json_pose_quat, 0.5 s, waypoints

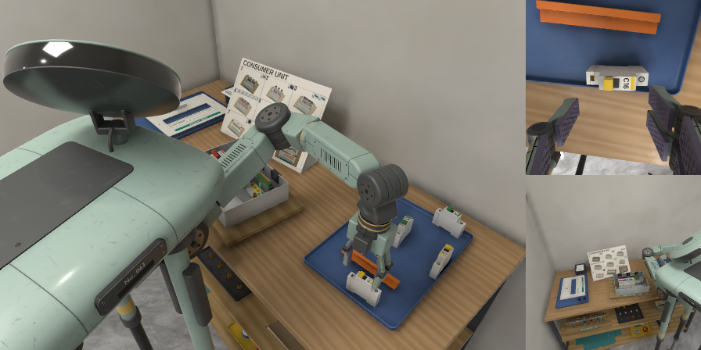R 375 -407 121, 0 1 -100, -19 -98 -1, 68. Base. Camera -183 -508 829, 65 42 -63, 51 -86 -4
{"arm": {"position": [0.375, -0.407, 0.121], "rotation": [0.006, -0.995, 0.095, 0.002], "gripper": 0.068}, "base": [0.000, 0.000, 0.000]}

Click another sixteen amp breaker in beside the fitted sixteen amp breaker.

{"arm": {"position": [0.375, -0.410, 0.117], "rotation": [0.001, -0.995, 0.102, 0.001]}}
